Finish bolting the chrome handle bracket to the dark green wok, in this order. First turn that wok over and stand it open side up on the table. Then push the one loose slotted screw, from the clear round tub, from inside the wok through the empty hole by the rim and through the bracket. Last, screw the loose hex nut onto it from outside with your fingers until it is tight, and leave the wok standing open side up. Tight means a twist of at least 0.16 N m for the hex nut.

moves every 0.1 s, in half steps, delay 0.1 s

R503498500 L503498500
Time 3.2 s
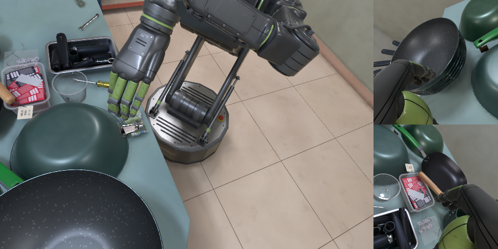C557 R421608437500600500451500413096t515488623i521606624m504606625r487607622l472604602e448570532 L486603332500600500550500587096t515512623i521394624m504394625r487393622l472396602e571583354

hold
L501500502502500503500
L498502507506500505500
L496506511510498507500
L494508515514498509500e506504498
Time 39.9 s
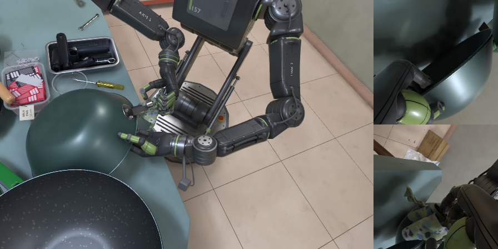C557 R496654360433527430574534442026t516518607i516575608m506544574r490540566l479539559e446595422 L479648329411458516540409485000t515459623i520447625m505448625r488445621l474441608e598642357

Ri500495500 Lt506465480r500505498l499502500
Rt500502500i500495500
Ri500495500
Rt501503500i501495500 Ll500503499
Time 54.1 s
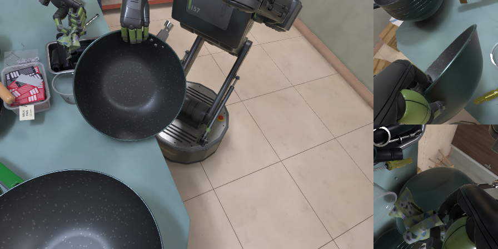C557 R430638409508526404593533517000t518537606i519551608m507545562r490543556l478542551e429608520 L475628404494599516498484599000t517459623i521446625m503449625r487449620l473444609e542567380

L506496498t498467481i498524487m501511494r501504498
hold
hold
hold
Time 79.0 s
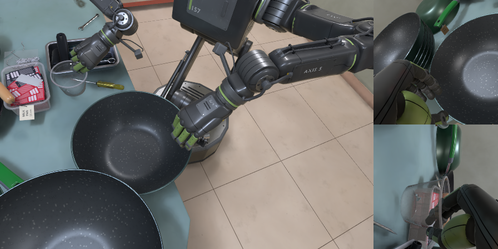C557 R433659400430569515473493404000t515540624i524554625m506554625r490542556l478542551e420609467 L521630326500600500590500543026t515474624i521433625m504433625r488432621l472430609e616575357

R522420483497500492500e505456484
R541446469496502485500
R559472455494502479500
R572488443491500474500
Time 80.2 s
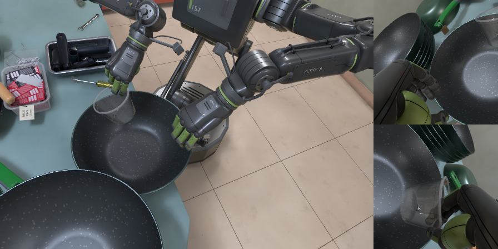C557 R476646366474597499469491405000t515540624i524554625m506554625r490543556l478542551e433604436 L521631326500600500590500543026t515474624i521433625m504433625r488432621l472430609e616574357

R573502445487500470500e532526463
R561508454489500468500e525526474
R546512465489500468500
R530516477487500467500
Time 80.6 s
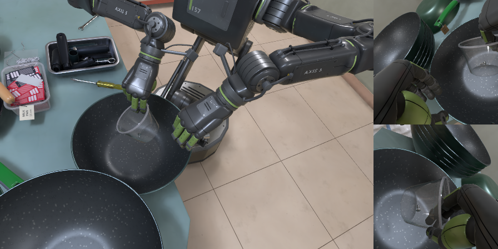C557 R492648353497600491466491406000t515540624i524554625m506554625r490543556l478542551e439610427 L521631326500600500590500543026t515474624i521433625m504433625r488432621l472430609e616575357

R516520485487500467500
R510526493487500467500
R508524494487500467500
R510526493486500465500
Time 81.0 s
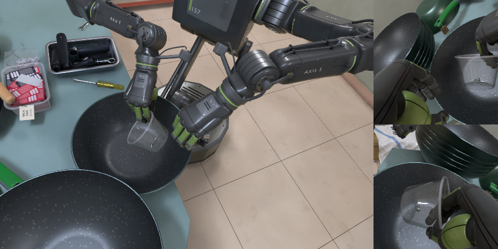C557 R497653349522596482464491407000t515540624i524554625m506554625r490543556l478542551e438619431 L521630326500600500590500543026t515474624i521433625m504433625r488432621l472430609e616576357

R510526493486500465500
R511526494487500467500
R510524493489500468500
R508520494491500474500e499532526
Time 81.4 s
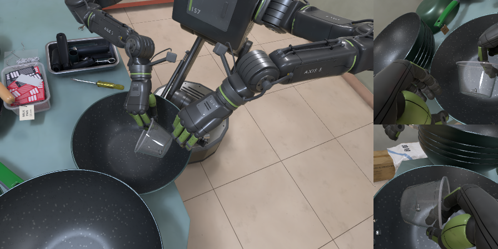C557 R500658347546585473461492408000t515540624i524554625m506554625r490543556l478542551e436631438 L521630326500600500590500543026t515474624i521433625m504433625r488432621l472430609e616576357

R508516497493500480500
R504508499496500488500
hold
hold
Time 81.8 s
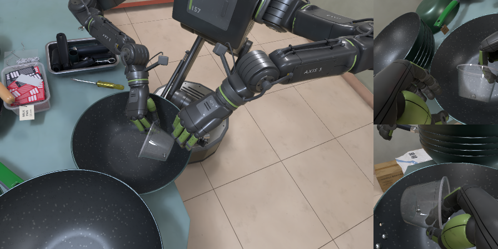C557 R502661345556577470461493408000t515540624i524554625m506554625r490543556l478542551e436636442 L521630326500600500590500543026t515474624i521433625m504433625r488432621l472430609e616575357

hold
hold
R502504499499500498500
R504512495498500497500
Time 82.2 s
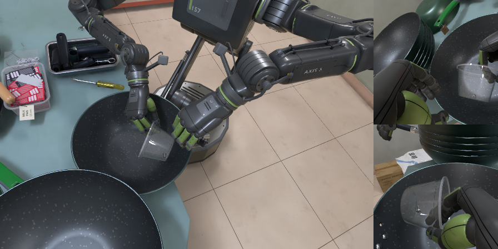C557 R502661345556577470460493408000t515540624i524554625m506554625r490543556l478542551e436636442 L521630326500600500590500543026t515474624i521433625m504433625r488432621l472430609e616575357

R504520492496500495500
R503520490496500495500
R501518492497500492500
R501516494496500491500
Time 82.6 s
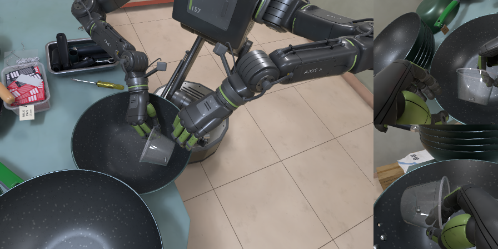C557 R503665343559574468460492409000t515540624i524554625m506554625r490543556l478542551e438640442 L521630326500600500590500543026t515474624i521433625m504433625r488432621l472430609e616575357

R499510498495500486500
R497504500494500482500
R494500502494500485500
R495498504496500488500
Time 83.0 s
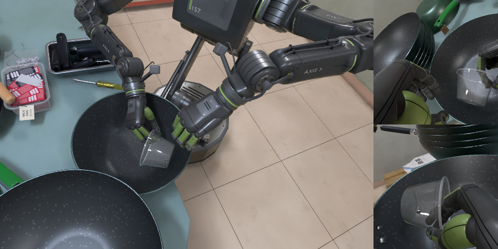C557 R502668342566566465460493409000t515540624i524554625m506554625r490543556l478542551e438644445 L521630326500600500590500543026t515474624i521433625m504433625r488432621l472430609e616575357

R498496504497502490500
R498498504497502492500
R497498502496500495500
R497498502498500494500
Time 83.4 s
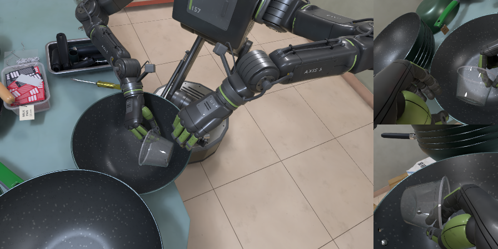C557 R502667342570561463458493409000t515540624i524554625m506554625r490543556l478542551e438646447 L521630326500600500590500543026t515474624i521433625m504433625r488432621l472430609e616575357

R497498502498500494500
R497496502498500494500
R498496504498500494500
hold
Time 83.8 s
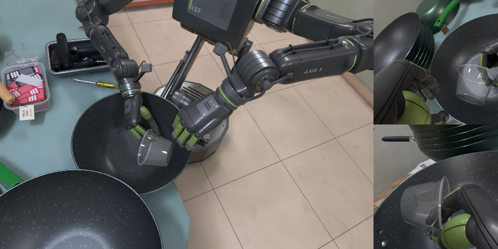C557 R501667342573557462458494409000t515540624i524554625m506554625r490543556l478542551e438646449 L521630326500600500590500543026t515474624i521433625m504433625r488432621l472430609e616575357

R500498503498500497500
R497498502498500494500
R497498502498500494500
R497498502498500494500
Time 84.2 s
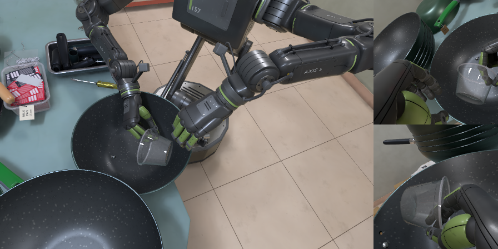C557 R501667342575554462458494409000t515540624i524554625m506554625r490543556l478542551e438647450 L521630326500600500590500543026t515474624i521433625m504433625r488432621l472430609e616575357

hold
R500498503498500497500
hold
hold
